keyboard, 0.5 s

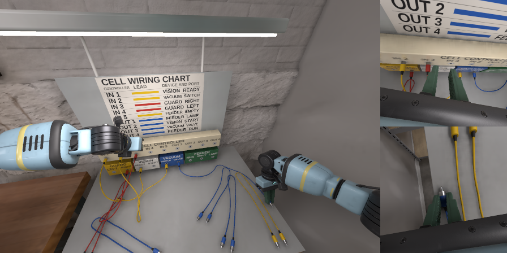R 373 625 297, 10 91 -40, -97 0 -25, 13. L -233 387 408, 0 75 67, 100 -1 1, 21. Base. Head 0 34. Camera 641, 0 56 83, 100 0 0

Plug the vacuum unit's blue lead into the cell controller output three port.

R> a49 r60 w21 e18 x13
